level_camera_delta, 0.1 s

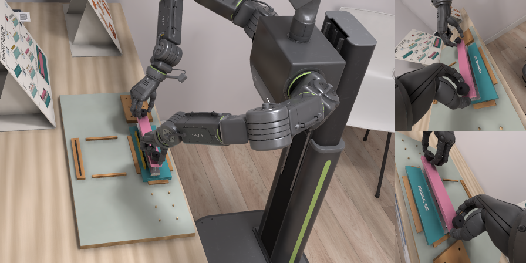R -19 1106 1455, 1 100 2, -67 2 -74, 34, tips 13 16 104, 20 62 105, 6 62 105, -9 34 55, -18 32 50. L 31 1108 1254, 0 100 -3, 56 -2 -83, 34, tips 13 -16 105, 20 -62 105, 5 -62 105, -8 -34 55, -18 -33 50. Base. Camera 1208, 8 62 78, 99 -14 0

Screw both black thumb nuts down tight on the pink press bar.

R498500500498467500501t500500500i500500500m500500500r500500500l501500500 L502497502503469500499t500500500i500500500m500500500r500500500l500500500 B500500500
